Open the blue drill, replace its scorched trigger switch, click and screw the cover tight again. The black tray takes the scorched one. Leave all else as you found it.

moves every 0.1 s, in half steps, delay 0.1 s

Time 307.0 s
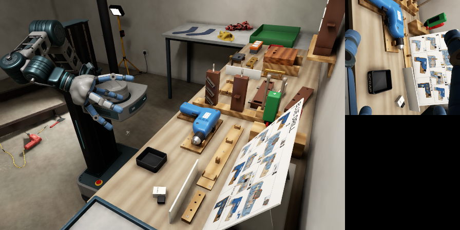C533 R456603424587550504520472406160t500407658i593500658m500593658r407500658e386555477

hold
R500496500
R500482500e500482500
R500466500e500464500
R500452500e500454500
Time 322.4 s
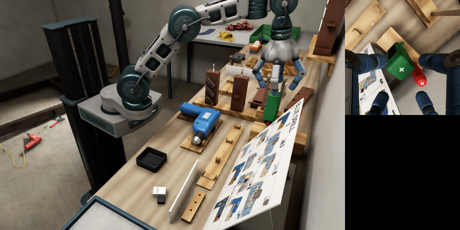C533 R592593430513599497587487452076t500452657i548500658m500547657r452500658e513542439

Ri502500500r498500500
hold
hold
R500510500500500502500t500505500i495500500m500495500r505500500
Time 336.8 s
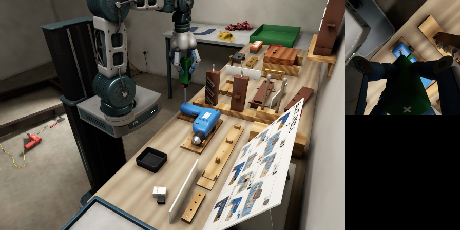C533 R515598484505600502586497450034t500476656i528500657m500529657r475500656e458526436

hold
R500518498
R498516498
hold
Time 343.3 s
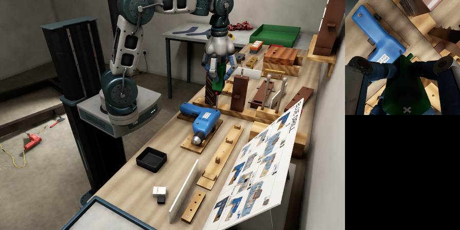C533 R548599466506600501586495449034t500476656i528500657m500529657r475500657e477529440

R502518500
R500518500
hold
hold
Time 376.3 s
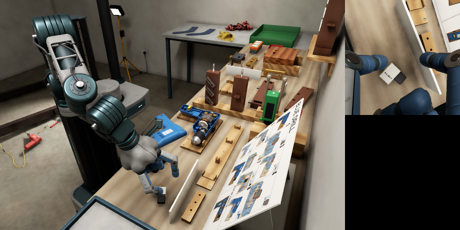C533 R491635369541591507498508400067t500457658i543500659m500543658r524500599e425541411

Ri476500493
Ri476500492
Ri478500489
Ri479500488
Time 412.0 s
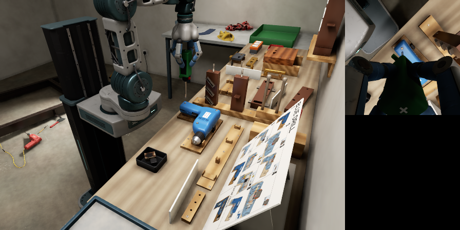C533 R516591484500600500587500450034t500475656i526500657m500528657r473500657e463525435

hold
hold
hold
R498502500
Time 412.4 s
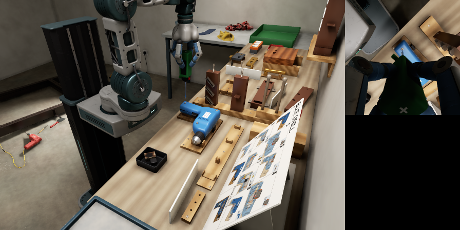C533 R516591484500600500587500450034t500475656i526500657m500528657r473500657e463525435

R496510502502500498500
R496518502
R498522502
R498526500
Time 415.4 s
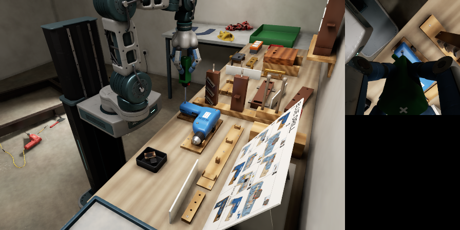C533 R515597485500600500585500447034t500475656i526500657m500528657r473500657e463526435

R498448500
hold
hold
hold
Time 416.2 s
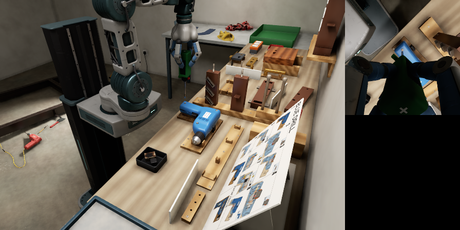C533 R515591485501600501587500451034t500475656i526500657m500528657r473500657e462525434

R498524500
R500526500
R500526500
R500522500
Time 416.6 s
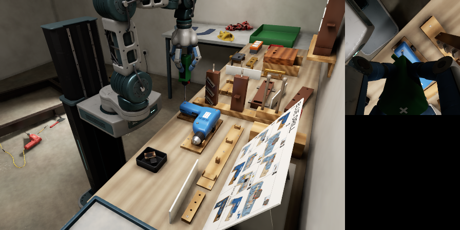C533 R515597485501600500587499451034t500475656i526500657m500528657r473500657e463525435

R498520498
hold
R500518498
R500516498
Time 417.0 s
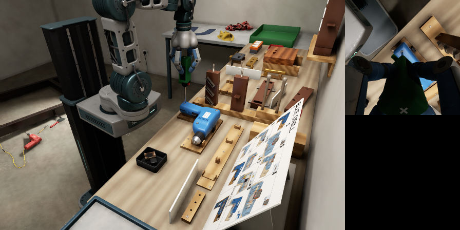C533 R515598485502600500587499450034t500475656i526500657m500528657r473500657e463525435

hold
hold
hold
R500514498
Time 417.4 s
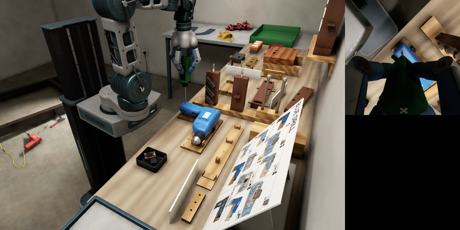C533 R515598485501600500587499451034t500475656i526500657m500528657r473500657e463525435

hold
R500516498
hold
hold
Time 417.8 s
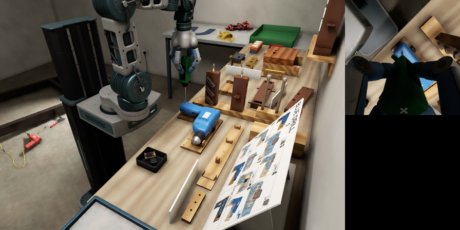C533 R515598485502600500587499451034t500475656i526500657m500528657r473500657e463525435

hold
hold
hold
hold
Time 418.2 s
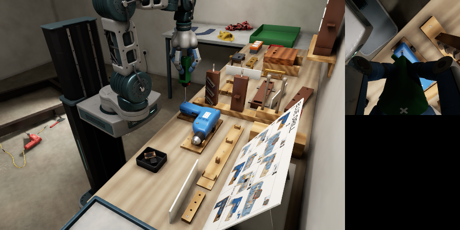C533 R515598485501600500587499451034t500475656i526500657m500528657r473500657e463525435

hold
hold
hold
hold
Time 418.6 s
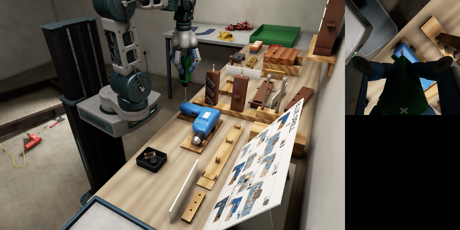C533 R515598485501600500587499451034t500475656i526500657m500528657r473500657e463525435

R500498498
R500480498
R500464500
R498458500
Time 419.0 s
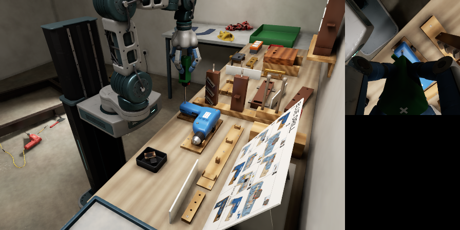C533 R515595485501600500587499451034t500475656i526500657m500528657r473500657e463526434

R500474500
hold
R500498500
hold
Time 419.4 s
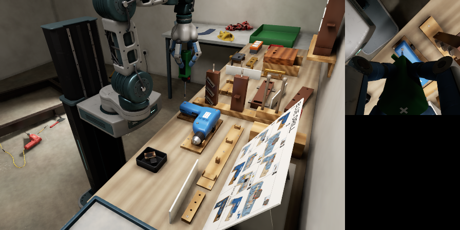C533 R515591485501600500587499451034t500475656i526500657m500528657r473500657e463526434

hold
R500490500
R500484500
R502482498
R511484491500500498500
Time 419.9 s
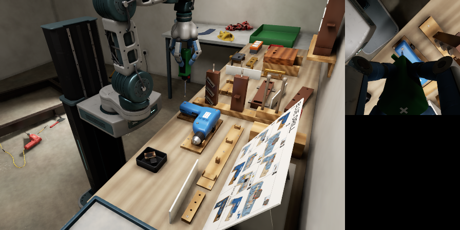C533 R515589485501600500587499451034t500475656i526500657m500528657r473500657e463526434

R538486471
R568488451498500496500
R593492433498500494500
R604496425498500494500
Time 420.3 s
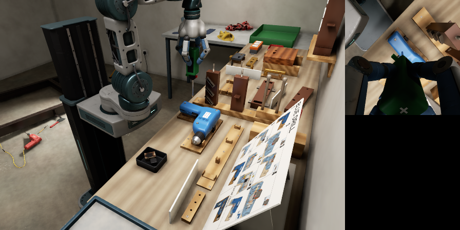C533 R528586475503600500587497451034t500475656i526500657m500528657r473500657e465525437

R608502420498502494500
R610506420498500494500
R610510420498500494500
R610512420497500492500
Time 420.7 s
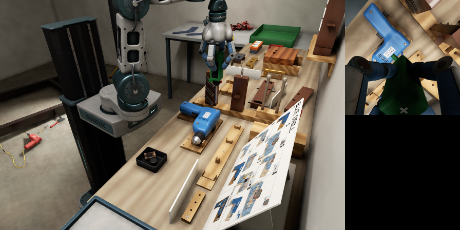C533 R550586459506600499587495451034t500475656i526500657m500528657r473500657e477526441

R610516420
R610516422498500494500
R608518424498500494500
R600518427
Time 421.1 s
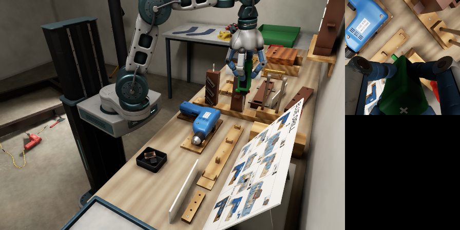C533 R573590442509600499586491450034t500475656i526500657m500528657r473500657e495532441

R583516442498500496500
R561512456498500496500
R534506476
hold
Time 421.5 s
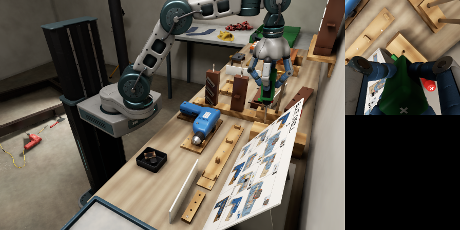C533 R586593432511599498586490450034t500475656i526500657m500528657r473500657e508537439

hold
hold
R500498500500500498500
R500500500
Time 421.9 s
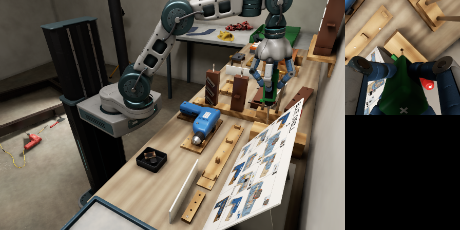C533 R587593432511599498586489450034t500475656i526500657m500528657r473500657e508537439

R500506500
R502516500
R506534500500500502500
R508550497502500504500
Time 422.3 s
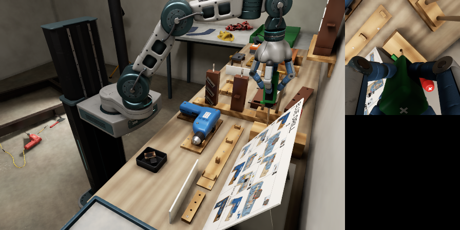C533 R587597432511599498586489450034t500475656i526500657m500528657r473500657e508538439

R521562494503500512500e543540487
R527566492505500516500
R520562495503500512500
R506548498502500504500
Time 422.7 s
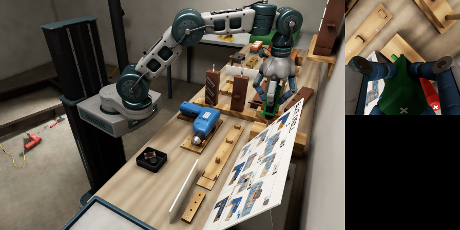C533 R591609431502600500587498450034t500475656i526500657m500528657r473500657e516545437

R498522500
hold
R500500500
R500500500
hold
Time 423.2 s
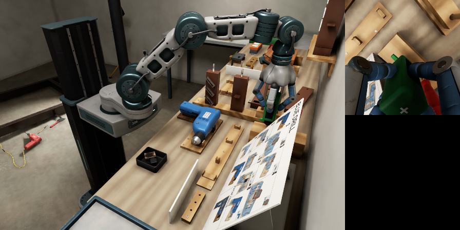C533 R591613431502600500587499450034t500475656i526500657m500528657r473500657e518547436

Rt500521489i468500481m500467481r532500481
Rt500500501i499500500m500500499r499500500
R500498500t500498500i502500500m500502500r498500500
Rt500496500i504500500m500504500r496500500
R500492500t500489500i511500500m500509500r490500500
R500482500500500498500t500476500i523500500m500521500r478500500
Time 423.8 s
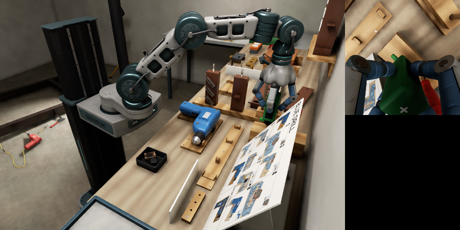C533 R591613431502600500587498450046t500469657i532500657m500534657r467500657e518547436

R500464500498500494500t500481501i518500500m500516500r483500500
R498446500497500490500t500489500
R498430500495500486500r497500500
R498424500495500486500
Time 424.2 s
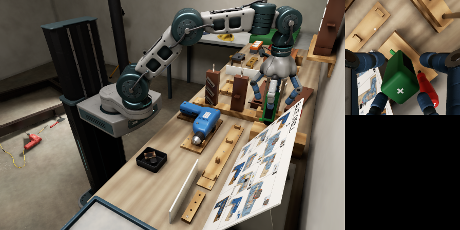C533 R591604431507600499586493450080t500450657i549500657m500549657r451500657e515544437

R496438504497502484500
R490462505495504482500
R463488517495508480500
R425508541497514480500
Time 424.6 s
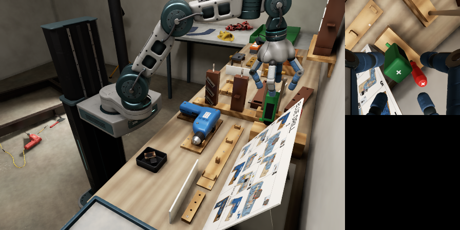C533 R588594432522597495583479448080t500450657i550500657m500550657r451500657e503536439

R396528556503522482500
R385542562507526484500
R389558562511530493500
R393570560512532499500
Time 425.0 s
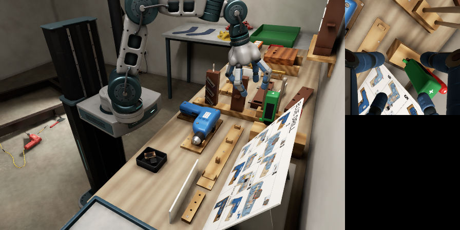C533 R567601445532594493569472433080t500450657i550500657m500550657r451500657e476527438

R398578557514532507500
R402582553513532513500
R406582553513532519500
R406584553512532525500
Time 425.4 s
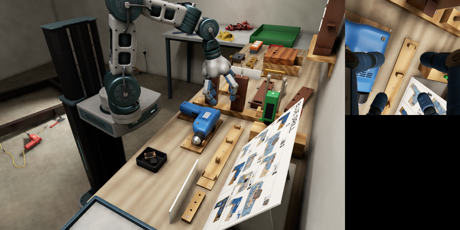C533 R546618456524597494552482417080t500450657i550500657m500550657r451500657e468526437

R416574548510528529500
R435558537506524529500
R460538523504518522500
R483518511
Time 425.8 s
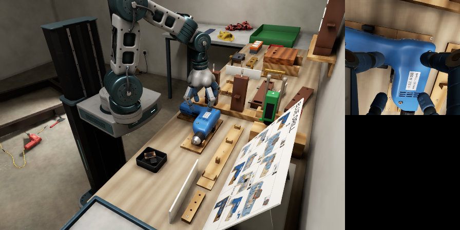C533 R531631465506600496539494408080t500450657i550500657m500550657r451500657e473527440

R496502502502502504500
hold
hold
R502508500
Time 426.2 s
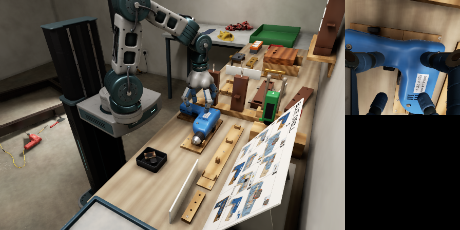C533 R531631465504600497538496408080t500450657i550500657m500550657r451500657e474527441

R500516500e502510504
R500518500e502508502
R498514498
R502510500
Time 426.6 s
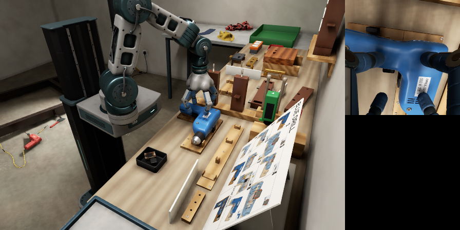C533 R531634465504600497538496408080t500450657i550500657m500550657r451500657e475528441

R502508500
R498504500
R498504500
hold
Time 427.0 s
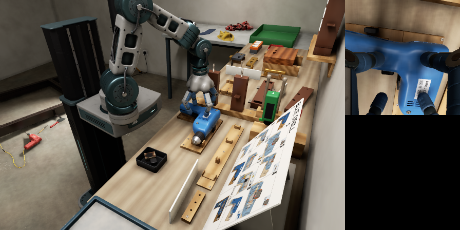C533 R531635465504600497538495408080t500450657i550500657m500550657r451500657e475529442

R500504500
Rm500500501
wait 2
R498508500498500500500
R498516502494500498500
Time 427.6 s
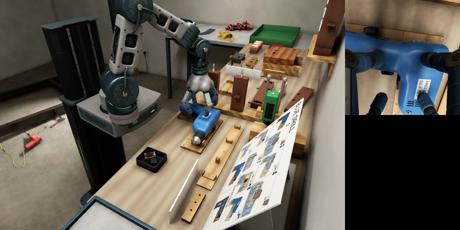C533 R531636465505600496538495408080t500450657i550500657m500549657r451500657e475529442

R498522502492500497500
R500526498t500499501
R500528496t500498502
R500530496
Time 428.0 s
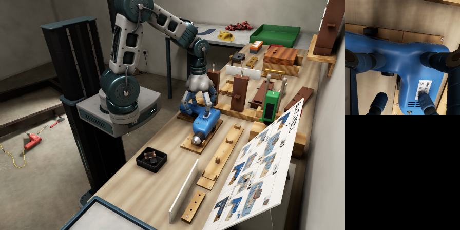C533 R531636465506600494538492408080t500452656i550500657m500551658r451500657e476529443

Rt500497503m500498501
Rm500497501
R502532494t500496503m500496501
Rt500495503
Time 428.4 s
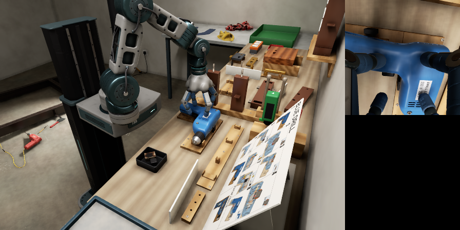C533 R531636465506600494538492408080t500453657i550500657m500551658r451500657e476529443

Rt500495503m500496500
R500532496t500495503m500496500
Rm500495500
Rt500494502
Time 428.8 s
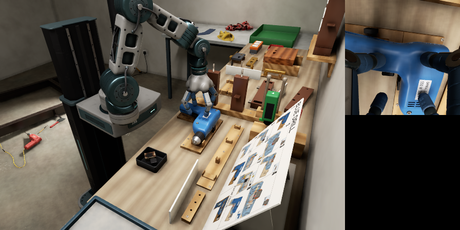C533 R531636465506600495538493408080t500452657i550500657m500551657r451500657e475529442

hold
Rt500493502
Rm500494500
hold
R500532498t500493502
R500530498m500494501
R500524498
R500518498t500493502
R500516500
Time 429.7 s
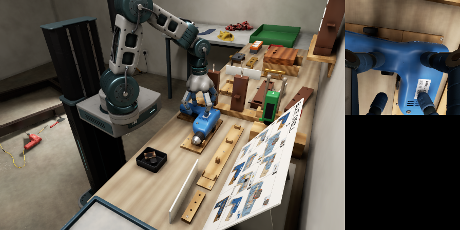C533 R531636465506600494538493408079t500450658i550500657m500549658r451500657e475529442

hold
R500514502
R500514502496502500500m500497499
R502512502496504500500
hold
R502514502494504498500m500499499
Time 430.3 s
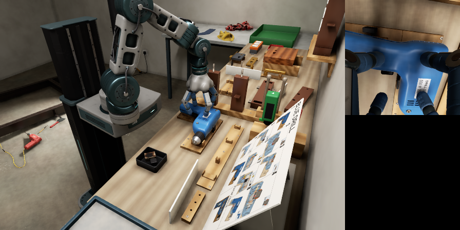C533 R531635465505600494537493407077t500450658i550500657m500547658r451500657e476529442

R504514504496506498500m500500499
R504512504496506498500t500495501m500502500
R506512502496506498500m500503500
Rm500504500
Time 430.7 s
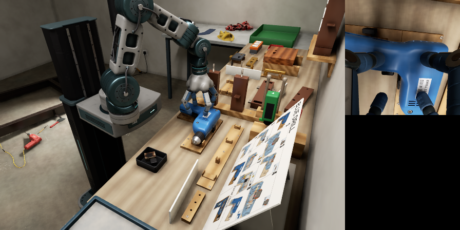C533 R531635465505600494534493406078t500449658i550500657m500546657r451500657e476529443

hold
Rt500497500m500504501
hold
Rm500503501
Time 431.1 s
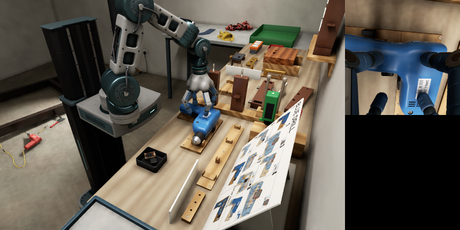C533 R531635465505600494534493406081t500449658i550500657m500548657r451500657e476529443

R504508500t500498500
R504500500
R502488500t500499501m500503501
R500478500t500505499i492500499m500493499r508500499
